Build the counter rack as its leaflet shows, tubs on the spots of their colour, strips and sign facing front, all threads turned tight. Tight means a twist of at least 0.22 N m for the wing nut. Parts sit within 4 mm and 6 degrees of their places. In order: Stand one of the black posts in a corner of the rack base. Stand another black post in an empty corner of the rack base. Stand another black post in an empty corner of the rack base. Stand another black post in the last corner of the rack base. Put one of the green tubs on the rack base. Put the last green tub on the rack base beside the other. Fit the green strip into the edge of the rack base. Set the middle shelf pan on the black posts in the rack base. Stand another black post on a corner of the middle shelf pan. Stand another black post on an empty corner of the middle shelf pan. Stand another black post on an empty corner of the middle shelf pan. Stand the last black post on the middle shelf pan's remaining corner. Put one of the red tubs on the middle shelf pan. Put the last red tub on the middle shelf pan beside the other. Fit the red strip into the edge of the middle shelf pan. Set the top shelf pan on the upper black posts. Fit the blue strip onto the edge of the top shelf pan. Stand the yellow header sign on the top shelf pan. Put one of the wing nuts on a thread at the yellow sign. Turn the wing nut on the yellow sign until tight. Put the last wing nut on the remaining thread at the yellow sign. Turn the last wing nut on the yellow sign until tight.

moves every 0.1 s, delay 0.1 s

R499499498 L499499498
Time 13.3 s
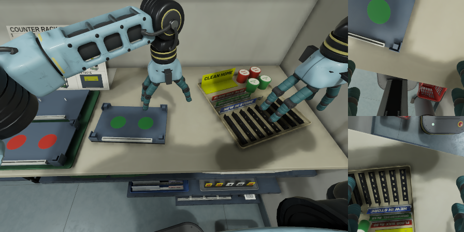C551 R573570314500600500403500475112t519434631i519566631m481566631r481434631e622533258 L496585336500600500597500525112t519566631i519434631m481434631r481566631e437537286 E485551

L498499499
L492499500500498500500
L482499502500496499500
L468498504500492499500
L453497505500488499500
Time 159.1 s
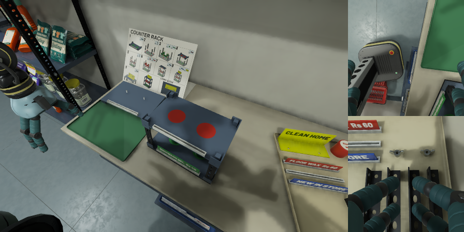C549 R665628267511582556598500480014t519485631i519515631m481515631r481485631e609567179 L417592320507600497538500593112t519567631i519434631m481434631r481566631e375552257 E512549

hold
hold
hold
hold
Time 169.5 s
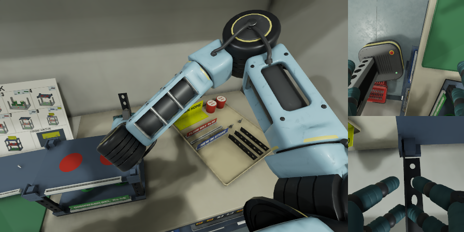C544 R468592339483553583402497481014t519485631i519515631m481507628r481493628e537529327 L379594235508600503462500593112t519567631i519434631m481434631r481566631e394553160 E468544

hold
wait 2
R501502499
R501504499500501500500
R501506499
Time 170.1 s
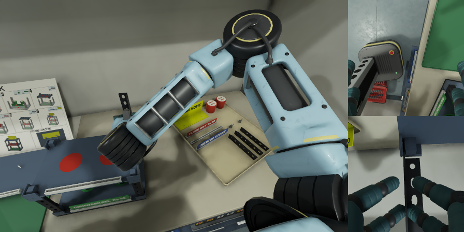C544 R468592339483553583402497481014t519485631i519515631m481507628r481493628e537529327 L379594235508600503462500593112t519567631i519434631m481434631r481566631e394553160 E468544

R502506499
R502507499
R502507499
R502507499
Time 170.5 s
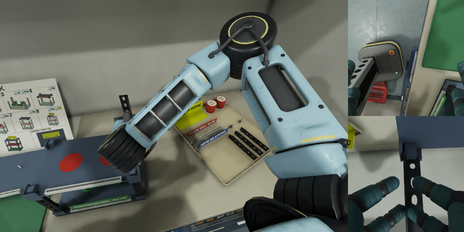C544 R468594339483553583402497482014t519485631i519515631m481507628r481493628e536530327 L379594235508600503462500593112t519567631i519434631m481434631r481566631e394553160 E468544

R502507499
R502507500
R501507500
R501507500
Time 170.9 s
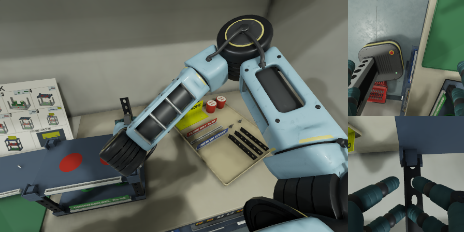C544 R468596339483553583402497482014t519485631i519515631m481507628r481493628e535531327 L379594235508600503462500593112t519567631i519434631m481434631r481566631e394553160 E468544

R501506499
R502504499
hold
R502502500
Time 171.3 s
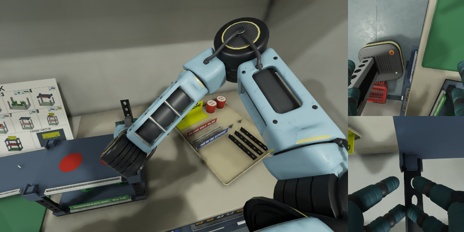C544 R468598339483553583402497482014t519485631i519515631m481507628r481493628e534532327 L379594235508600503462500593112t519567631i519434631m481434631r481566631e394553160 E468544

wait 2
Rm500494497r500506497
Rm500501500r500500501
Rt500498500i500502500m500502500r500498500
Rt500495500i500505500m500504500r500496500
